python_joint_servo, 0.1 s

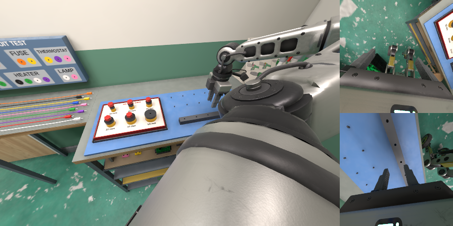R joints 58 128 -79 123 -81 67 -48, 174 -511 871, 0 0 -100, -68 74 0, 41. L joints 115 40 -86 111 116 -102 74, 360 136 1057, 0 0 -100, 0 -100 0, 110. Torso joints 340. Base. Head -53 46. Camera 88 -65 1215, 42 -56 -72, -80 -60 0
right.servo_j([1.013, 2.239, -1.377, 2.146, -1.413, 1.174, -0.835])
right.gripper.move(0.041)
left.servo_j([2.016, 0.705, -1.498, 1.935, 2.024, -1.776, 1.291])
left.gripper.move(0.110)
torso.move(0.340)
base.move(0.000, 0.000, 0.000)
head.move(-0.931, 0.800)

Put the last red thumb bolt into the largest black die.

right.servo_j([1.043, 2.325, -1.463, 2.056, -1.375, 1.158, -1.186])
head.move(-0.929, 0.800)
